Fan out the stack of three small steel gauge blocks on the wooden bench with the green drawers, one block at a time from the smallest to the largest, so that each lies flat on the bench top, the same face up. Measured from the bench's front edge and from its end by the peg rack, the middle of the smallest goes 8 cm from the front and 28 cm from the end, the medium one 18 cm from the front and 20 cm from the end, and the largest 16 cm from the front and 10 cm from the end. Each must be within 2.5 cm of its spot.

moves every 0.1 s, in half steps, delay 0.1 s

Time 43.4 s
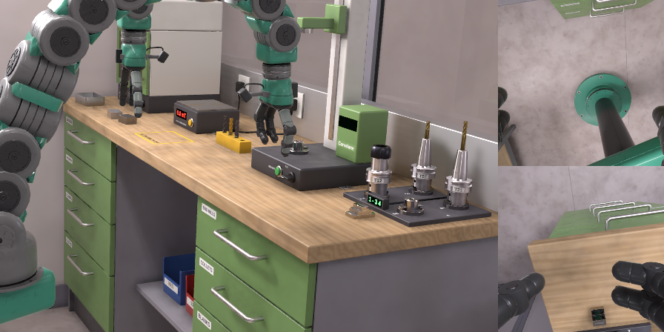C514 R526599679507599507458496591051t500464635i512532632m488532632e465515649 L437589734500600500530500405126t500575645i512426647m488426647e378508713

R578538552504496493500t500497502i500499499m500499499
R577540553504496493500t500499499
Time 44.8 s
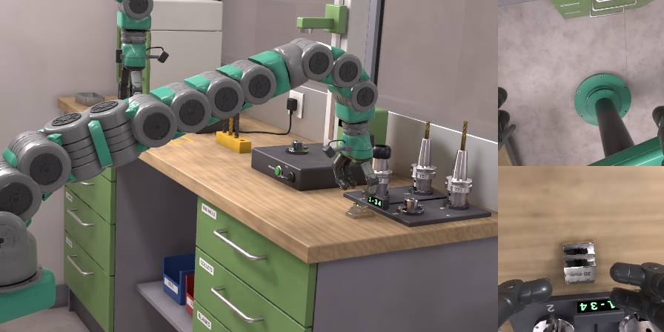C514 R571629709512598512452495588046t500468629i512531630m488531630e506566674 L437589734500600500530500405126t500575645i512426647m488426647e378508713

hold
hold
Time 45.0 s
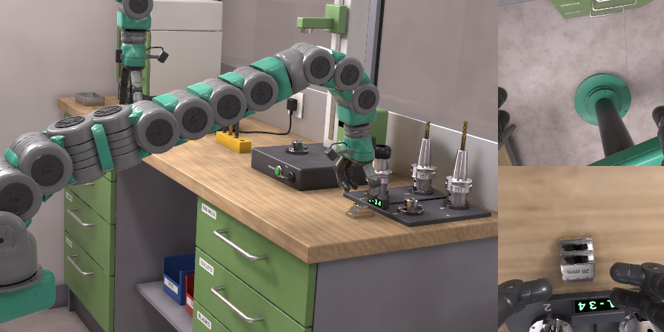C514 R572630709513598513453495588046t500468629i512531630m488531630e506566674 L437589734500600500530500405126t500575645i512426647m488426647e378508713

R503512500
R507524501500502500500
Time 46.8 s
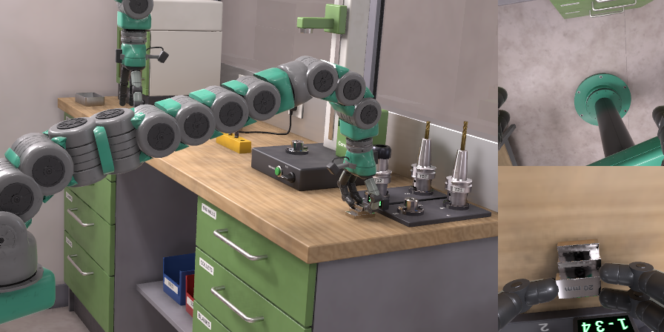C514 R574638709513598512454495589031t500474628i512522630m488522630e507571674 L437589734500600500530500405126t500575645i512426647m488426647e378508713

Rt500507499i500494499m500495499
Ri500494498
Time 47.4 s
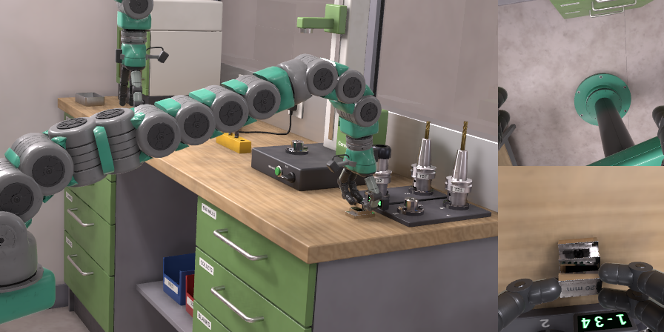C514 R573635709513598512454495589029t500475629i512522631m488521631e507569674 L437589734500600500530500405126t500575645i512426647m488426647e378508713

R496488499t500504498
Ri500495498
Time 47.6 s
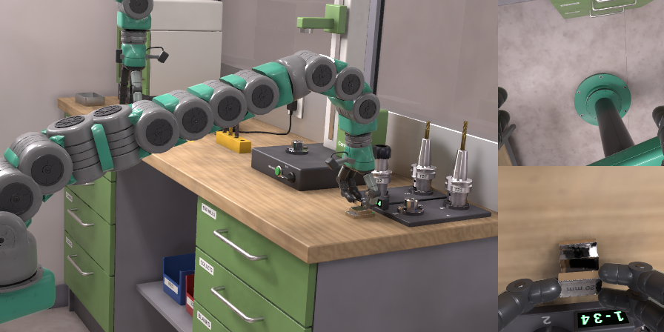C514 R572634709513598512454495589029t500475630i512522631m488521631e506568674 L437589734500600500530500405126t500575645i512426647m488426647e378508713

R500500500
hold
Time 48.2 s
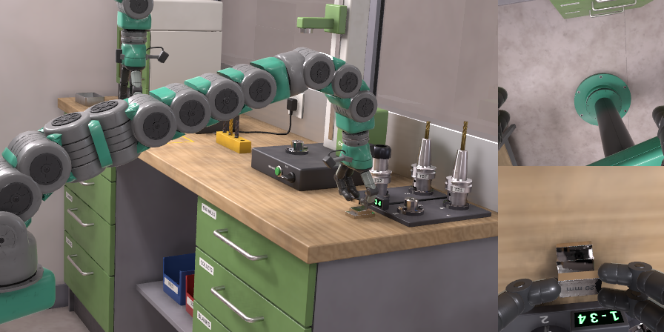C514 R569635710513598513454495589029t500475629i512522631m488521631e503562674 L437589734500600500530500405126t500575645i512426647m488426647e379508713

R427494517t500506498i500494498m500495498
R415498520500498500500t500507497i500494497
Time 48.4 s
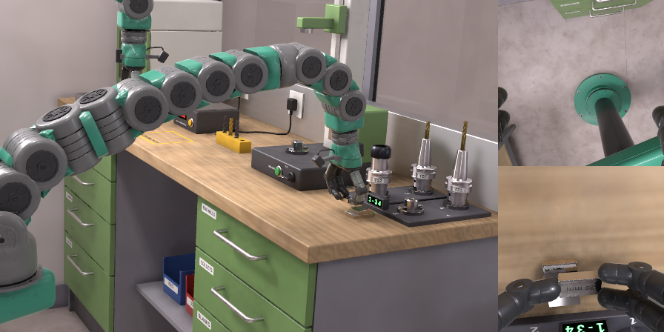C514 R559634712514598513454495588029t500475629i512521631m488521631e497554674 L437589734500600500530500405126t500575645i512426647m488426647e379508713

R407502523
R404502523
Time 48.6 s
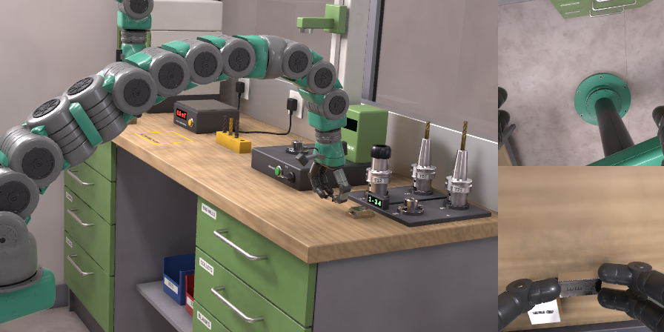C514 R549635715514598513453495588029t500475629i512521631m488521631e489547675 L437589734500600500530500405126t500575645i512426647m488426647e379508713

R404502523499498501500
R404504526
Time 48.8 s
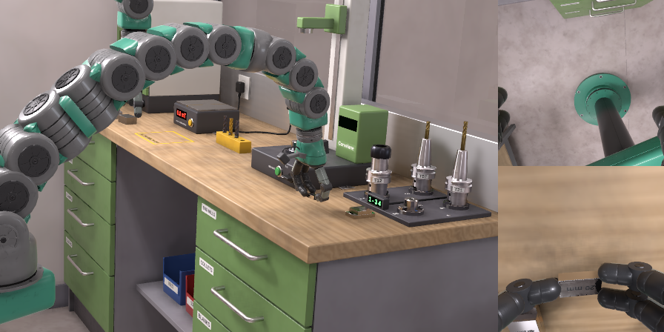C514 R538635717514598513452495588029t500475629i512522631m488521631e482542677 L437589734500600500530500405126t500575645i512426647m488426647e379508713

R408504524
R422518522
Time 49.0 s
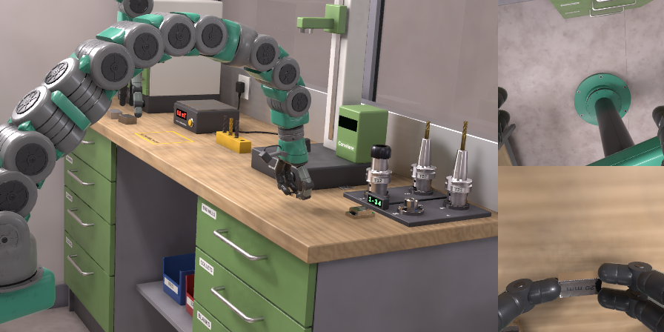C514 R529636720514598513452496588029t500475629i512522631m488521631e474539679 L437589734500600500530500405126t500575645i512426647m488426647e379508713

R446524520
R472528514t500506498
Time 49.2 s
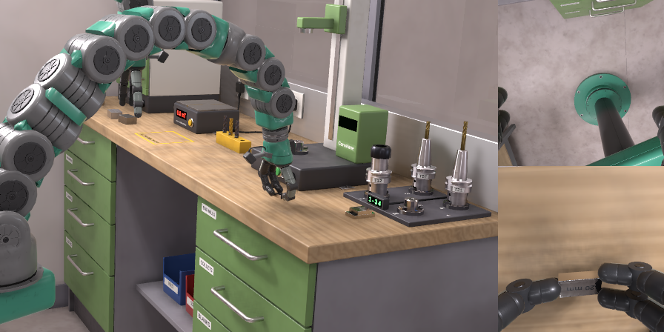C514 R525638722514598513452495588029t500475629i512522631m488521631e471538681 L437589734500600500530500405126t500575645i512426647m488426647e379508713

R494526509t500504498i500495498m500496498
R506518503
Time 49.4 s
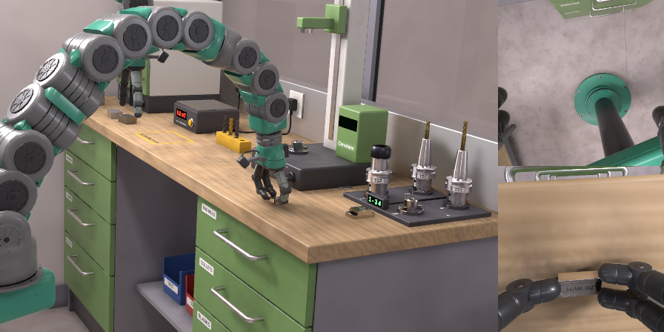C514 R524642723513598512452495588029t500475629i512521631m488521630e471540682 L437589734500600500530500405126t500575645i512426647m488426647e378508713

hold
Rt500506498
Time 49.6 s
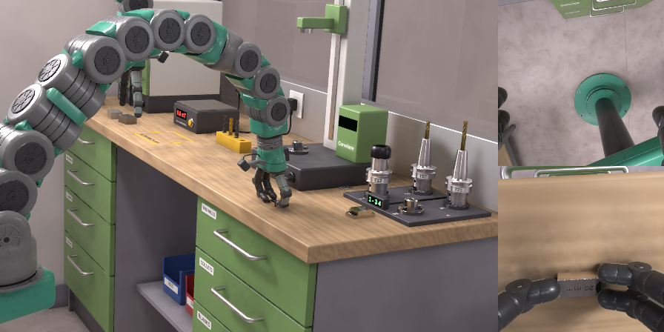C514 R524642723513598513452495588029t500475629i512521631m488521630e471540682 L437589734500600500530500405126t500575645i512426647m488426647e378508713

Ri500495498
hold
R500502500t500502499i500498499m500498500
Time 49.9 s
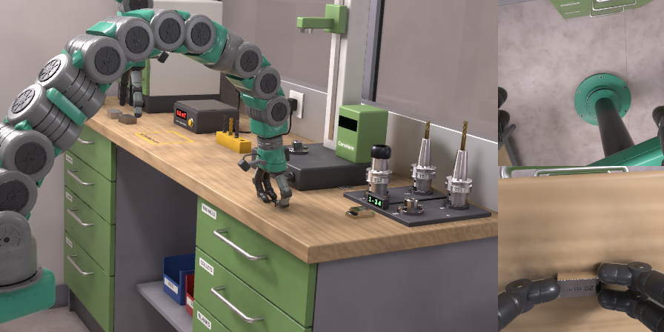C514 R524642723513598513452495588029t500475629i512521631m488521630e471540682 L437589734500600500530500405126t500575645i512426647m488426647e378508713

Rt500499500i500501500m500501500
hold
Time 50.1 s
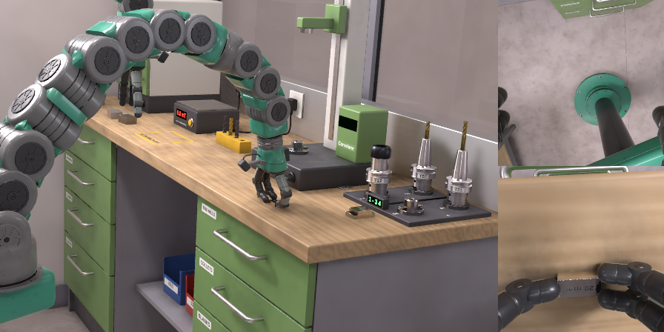C514 R524642723513598513452495588030t500474629i512521631m488521630e471540682 L437589734500600500530500405126t500575645i512426647m488426647e378508713

R503502500t500498500i500502500m500502500
Rt500498500i500503500m500503500
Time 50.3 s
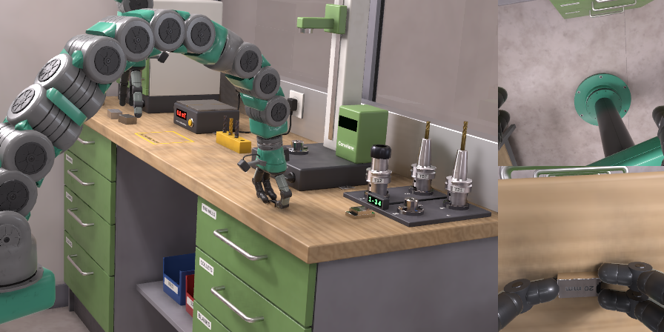C514 R524642723513598513452495588031t500473630i512522631m488521630e471541682 L437589734500600500530500405126t500575645i512426647m488426647e378508713

R500498500t500495500i500506500m500506500
R496486499t500492500i500510500m500509501
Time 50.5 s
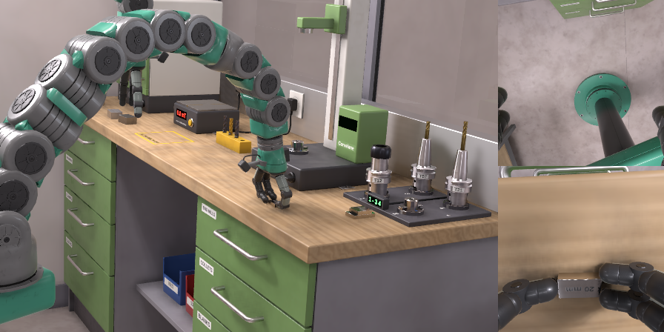C514 R524642723513598512452495588036t500472629i512524630m488524630e471541682 L437589734500600500530500405126t500575645i512426647m488426647e378508713

R493468496t500495500m500507501
R506456489t500498500i500504500
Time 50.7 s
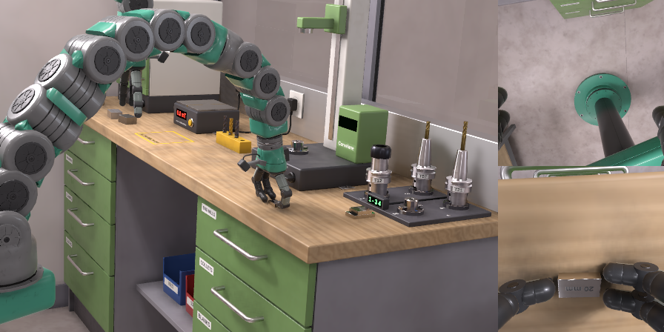C514 R523640723513598513452495588044t500468629i512529631m488528630e470538681 L437589734500600500530500405126t500575645i512426647m488426647e378508713

R527456482t500501500
R556470477
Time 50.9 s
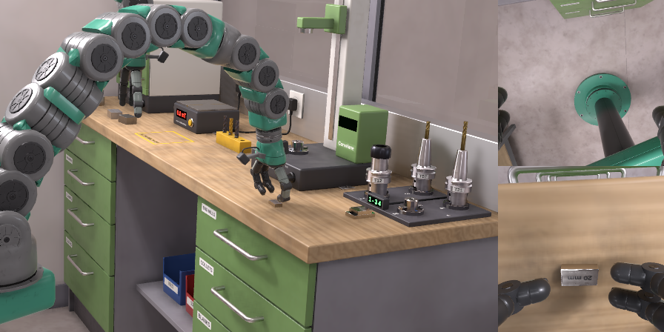C514 R526634720513598512452495588047t500467629i512531630m488530631e471536679 L437589734500600500530500405126t500575645i512426647m488426647e378508713

R582488477499500501500
R593502474
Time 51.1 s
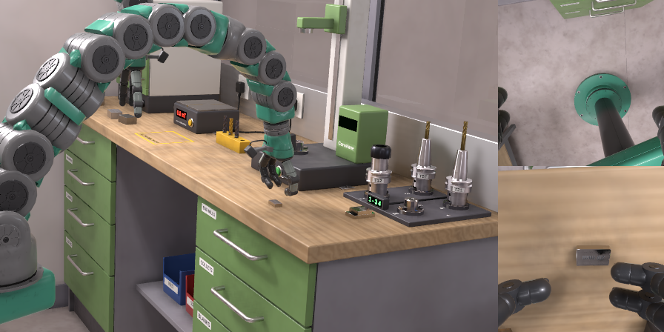C514 R534632718512599512452495588046t500468629i512531631m488531631e477538677 L437589734500600500530500405126t500575645i512426647m488426647e378508713

R597502476
R596502477500500500500
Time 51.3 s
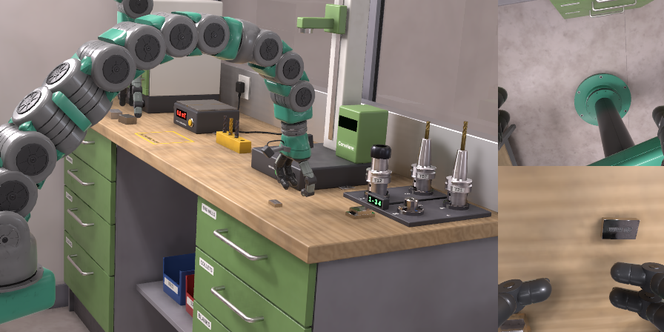C514 R544633715512599511452495588046t500468629i512531631m488531631e485543676 L437589734500600500530500405126t500575645i512426647m488426647e378508713

R597500478
R590504477
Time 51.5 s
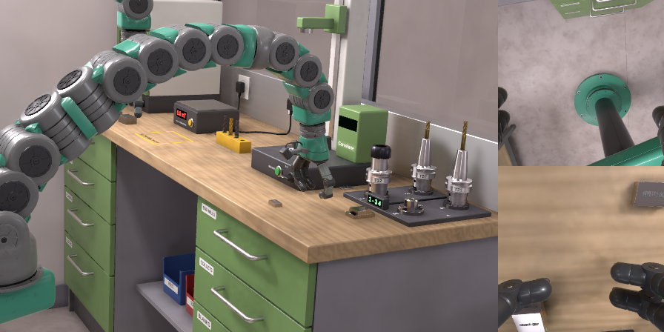C514 R552632713511599511452495588046t500468629i512531631m488531631e493549675 L437589734500600500530500405126t500575645i512426647m488426647e378508713

R579504480
R568502486e554564491
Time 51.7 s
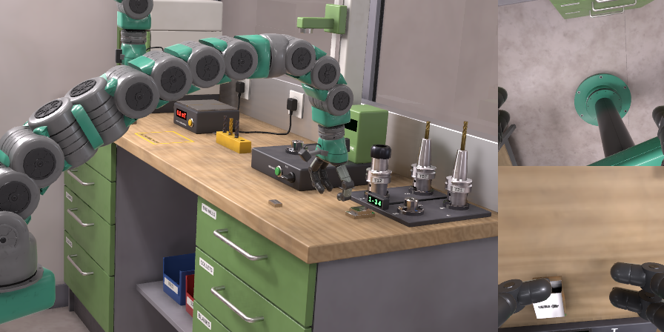C514 R563632710511599511452495588046t500468629i512531631m488531631e499556674 L437589734500600500530500405126t500575645i512426647m488426647e378508713

R555504490499502499500
R535502493
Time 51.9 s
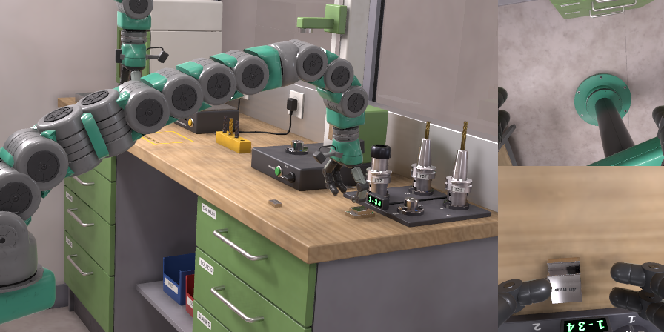C514 R569632709511599511453496588046t500468629i512531631m488531631e505564674 L437589734500600500530500404126t500575645i512426647m488426647e378508713

R517502497501500499500
hold
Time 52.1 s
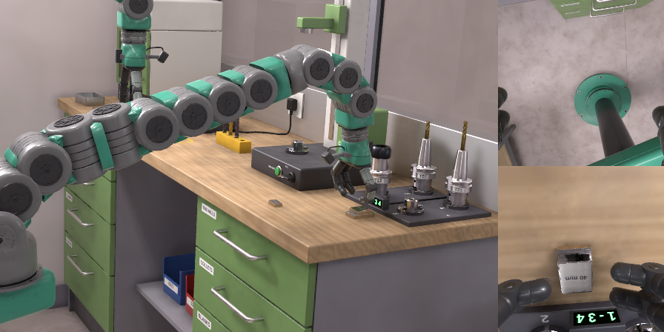C514 R571632708512599511453496588046t500468629i512531631m488531631e506568674 L437589734500600500530500405126t500575645i512426647m488426647e378508713

hold
hold
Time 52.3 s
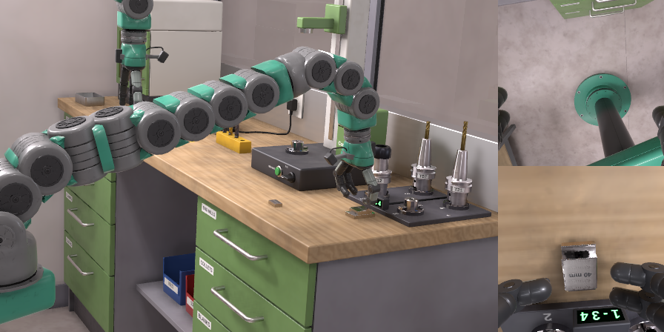C514 R571633708512599511453496588046t500468629i512531631m488531631e506567673 L437589734500600500530500405126t500575645i512426647m488426647e378508713

R504510501
R507520501
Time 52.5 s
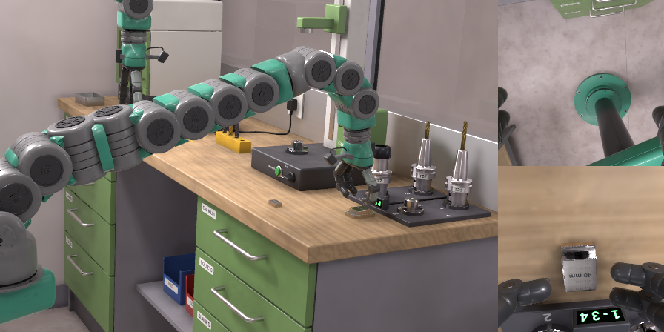C514 R571633708512599511453496588046t500468629i512531631m488531631e507568673 L437589734500600500530500405126t500575645i512426647m488426647e378508713

R508528503
R509528506
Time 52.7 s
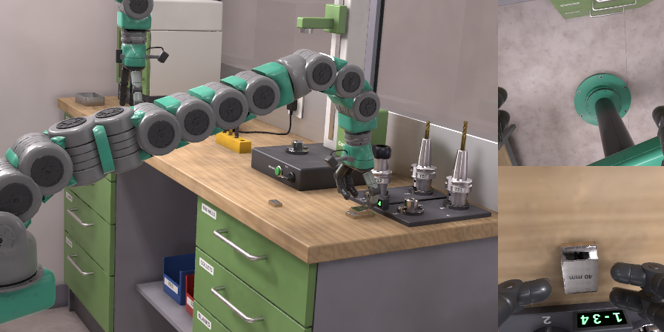C514 R572636708512599511453496588046t500468629i512531631m488531631e507570674 L437589734500600500530500405126t500575645i512426647m488426647e378508713

R507526504
R506520503
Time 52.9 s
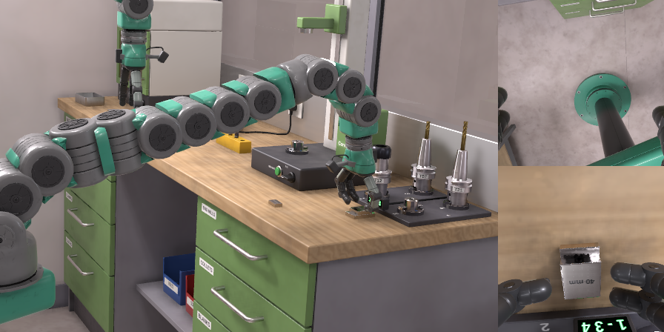C514 R573638709512599511453496588046t500468629i512531631m488531631e508573674 L437589734500600500530500405126t500575645i512426647m488426647e378508713

hold
R500504500
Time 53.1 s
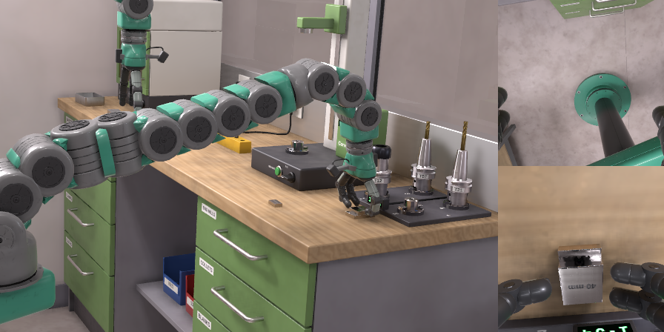C514 R574640709512599511453496588046t500468629i512531631m488531631e509574674 L437589734500600500530500405126t500575645i512426647m488426647e378508713

hold
hold
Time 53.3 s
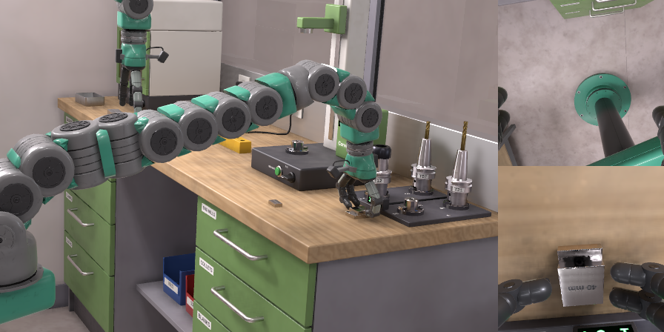C514 R573640709512599511453496588046t500468629i512531631m488531631e508573674 L437589734500600500530500405126t500575645i512426647m488426647e378508713

Rt500505500i500497500m500497500
Rt500510500i500492500m500492500
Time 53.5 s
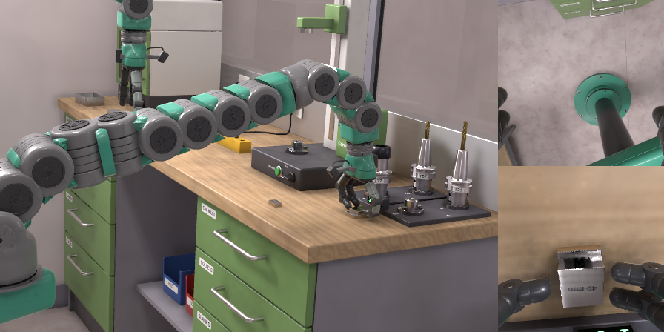C514 R573640709512599511453496588045t500468629i512531631m488530631e508573674 L437589734500600500530500405126t500575645i512426647m488426647e378508713

Rt500512500i500488500m500488500
Rt500501500i500499500m500499500
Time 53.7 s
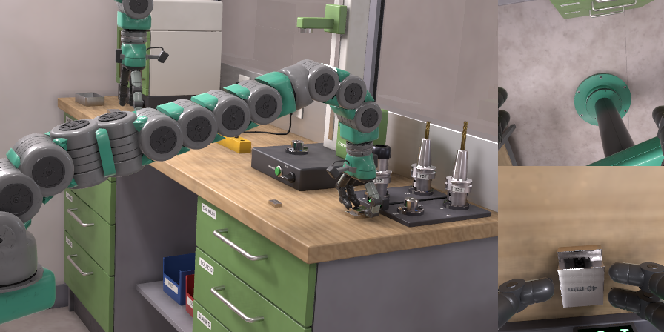C514 R573640709512599511453496588036t500474629i512527631m488526631e508573674 L437589734500600500530500405126t500575645i512426647m488426647e378508713

Rt500501499i500499499m500499499
Rt500505496i500497497m500497497
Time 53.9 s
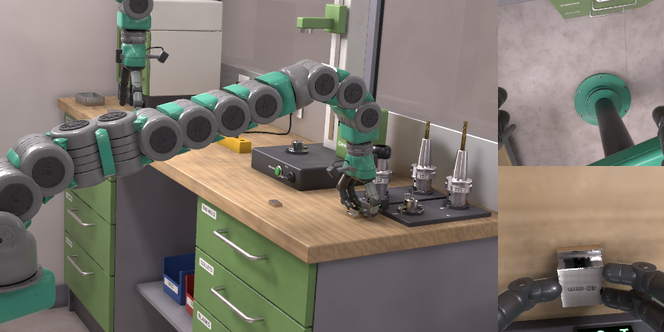C514 R573640709512599511453496588033t500475629i512525630m488525630e508573674 L437589734500600500530500405126t500575645i512426647m488426647e378508713

Rt500508496i500494497m500494497
Rt500506497
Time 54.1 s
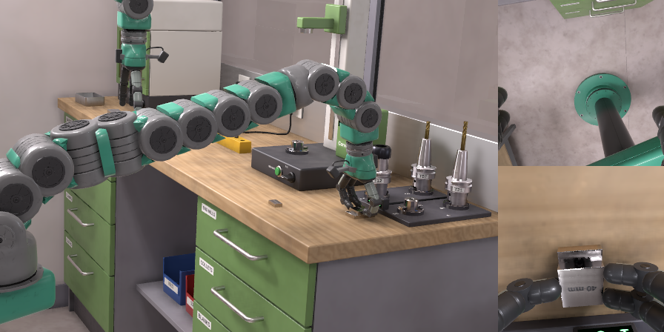C514 R573640709512599511453496588031t500477628i512525630m488524629e508573674 L437589734500600500530500405126t500575645i512426647m488426647e378508713

Rt500507498i500493498m500493499
R500494500
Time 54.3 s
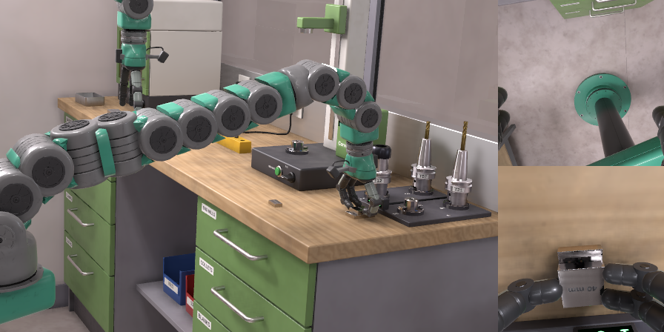C514 R573640709512599511453496588030t500477629i512524630m488523630e508573674 L437589734500600500530500405126t500575645i512426647m488426647e378508713

R499488499t500508497
R496484499i500493498m500494498
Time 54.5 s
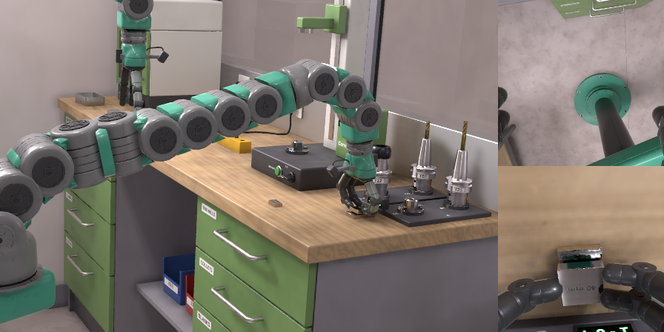C514 R573639709512599511453496588030t500477629i512524630m488523630e508573674 L437589734500600500530500405126t500575645i512426647m488426647e378508713

R493482496
R494488497
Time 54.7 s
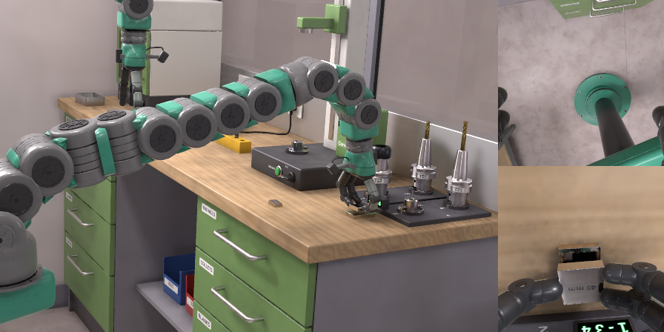C514 R572637709512599511453496588030t500477629i512524630m488523630e508571674 L437589734500600500530500405126t500575645i512426647m488426647e378508713

hold
hold
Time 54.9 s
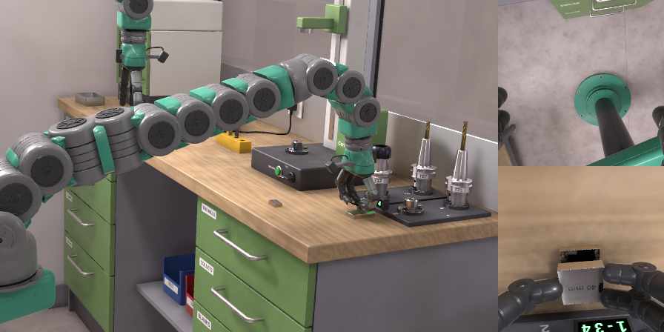C514 R572637709512599511453496588030t500477629i512524630m488523630e507570674 L437589734500600500530500405126t500575645i512426647m488426647e378508713

hold
hold
hold
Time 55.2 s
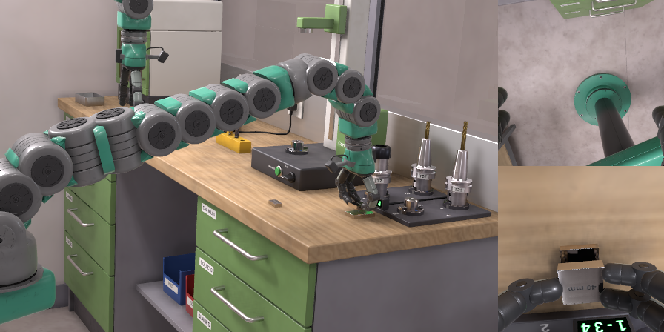C514 R572637709512599511453496588030t500477629i512524630m488523630e507570674 L437589734500600500530500405126t500575645i512426647m488426647e378508713

R483496509
R462494516
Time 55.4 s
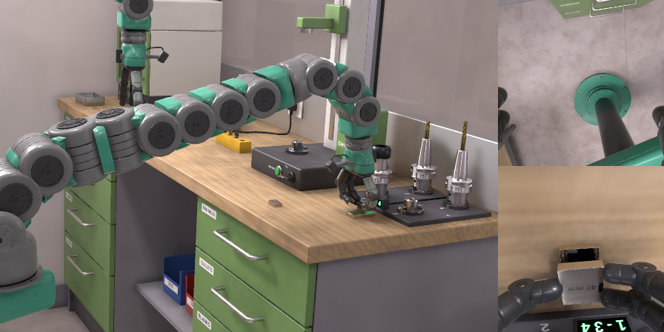C514 R571637709512599511453496588030t500477629i512524630m488523630e506568674 L437589734500600500530500405126t500575645i512426647m488426647e379508713

R441492523
R431498524
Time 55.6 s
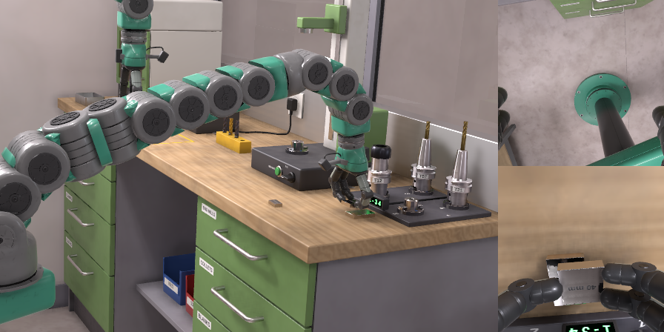C514 R564636712512599511453496588030t500477629i512524630m488523630e501560675 L437589734500600500530500405126t500575645i512426647m488426647e379508713

R435510526
R449520523
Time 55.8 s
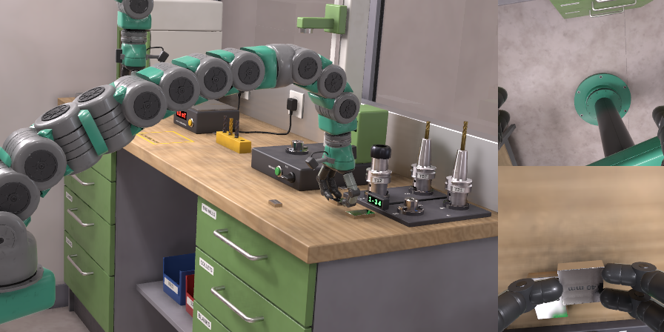C514 R558637714512599512453496588030t500477629i512524630m488523630e496555676 L437589734500600500530500405126t500575645i512426647m488426647e379508713

R475528517
R496524510
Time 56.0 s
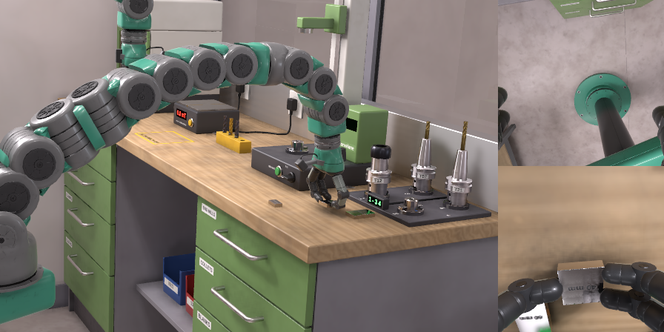C514 R555640716512599511453496588030t500477629i512524630m488523630e494555678 L437589734500600500530500405126t500575645i512426647m488426647e379508713

R506514506
hold
